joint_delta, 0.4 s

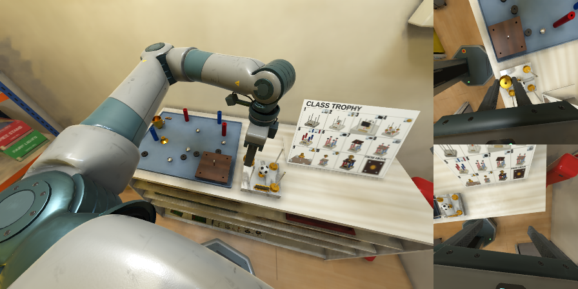R joints 118 59 -93 105 -70 106 -131, 527 -373 355, 0 0 -100, 0 -100 0, 128. L joints 94 27 -82 129 -81 96 19, 430 72 205, 0 1 -100, 99 12 0, 36. Torso joints 678. Head 28 49. Camera 125 35 601, 58 31 -75, 47 -88 0

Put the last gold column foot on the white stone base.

L501487502491500499504490
